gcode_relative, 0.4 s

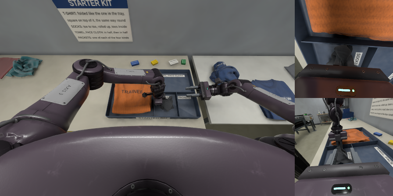R 441 -265 162, 7 97 -25, 100 -8 0, 41. L 420 -91 40, 0 -15 -99, 100 -2 1, 11. Base. Head 0 63. Camera 119 -4 713, 45 0 -89, 0 -100 0

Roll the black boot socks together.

T2 G91 G1 X-0.3 Y-1.8 Z36.1 A0.0 B0.0 C0.0 S8.7
